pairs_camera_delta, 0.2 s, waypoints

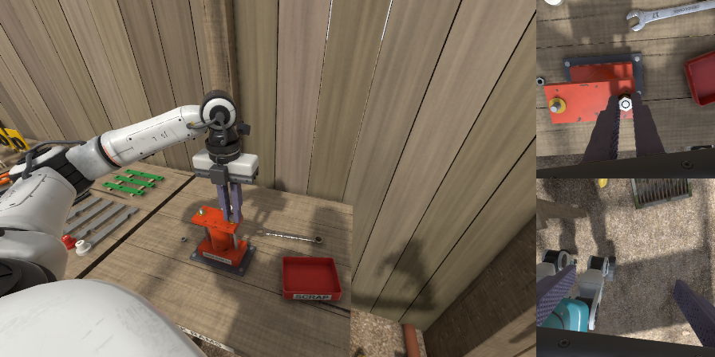R 354 197 32, 0 83 56, 77 36 -53, 128. L -88 91 533, 0 83 55, 97 14 -21, 16. Base. Camera 543, 0 -83 -56

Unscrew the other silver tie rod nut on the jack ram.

L: position x=+0 y=+0 z=+0 rotation rx=+0.0 ry=-23.4 rz=-15.2 grip=-16
